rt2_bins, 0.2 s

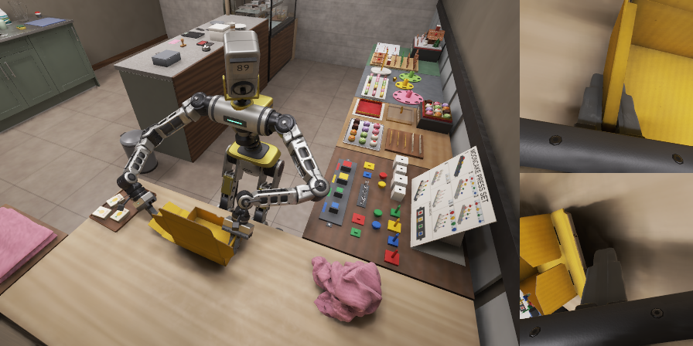R 545 -140 873, 14 70 -70, 4 -71 -70, 0. L 526 214 873, 58 2 -81, 4 -100 0, 9. Base. Camera 943 540 1780, -65 -32 -69, -45 89 0

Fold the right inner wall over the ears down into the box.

0 128 128 131 128 128 128 255 128 128 128 128 128 128 237 128 128 128
